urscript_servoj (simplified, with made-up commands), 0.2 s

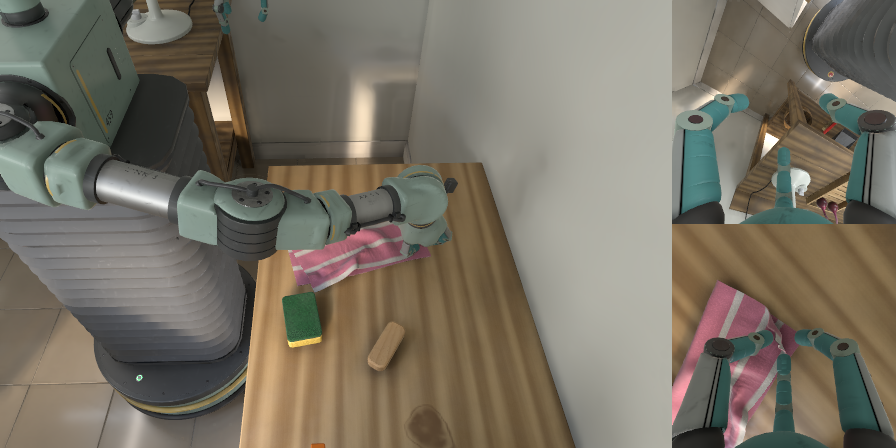R joints 83 21 -98 47 -93 69 -103, 694 -144 845, 19 33 -93, 29 -92 -27, 28, tips 0 -23 146, 20 11 147, -18 10 146. L joints 129 72 -98 134 -106 127 -95, 299 323 1094, 0 0 -100, -42 -91 0, 89, tips 0 53 147, 45 -26 147, -46 -27 147. Torso joints 351. Camera 503 -720 1602, 1 63 -77, 100 -2 0
right: servoj([1.4427, 0.3623, -1.7139, 0.8272, -1.6221, 1.2089, -1.7976])
right: rq_move(205)
right: set_thumb([0.000, -0.023, 0.146])
right: set_index([0.020, 0.011, 0.147])
right: set_middle([-0.018, 0.010, 0.146])
left: servoj([2.2514, 1.2509, -1.7188, 2.3448, -1.8550, 2.2132, -1.6572])
left: rq_move(95)
left: set_thumb([0.000, 0.053, 0.147])
left: set_index([0.045, -0.026, 0.147])
left: set_middle([-0.046, -0.027, 0.147])
set_torso([0.351])

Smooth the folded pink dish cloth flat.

right: servoj([1.5060, 0.3377, -1.7626, 0.8363, -1.6462, 1.3005, -1.7820])
right: rq_move(195)
right: set_thumb([0.000, -0.024, 0.147])
right: set_index([0.020, 0.012, 0.147])
right: set_middle([-0.021, 0.012, 0.146])
left: rq_move(94)
left: set_index([0.045, -0.027, 0.147])
left: set_middle([-0.046, -0.026, 0.147])
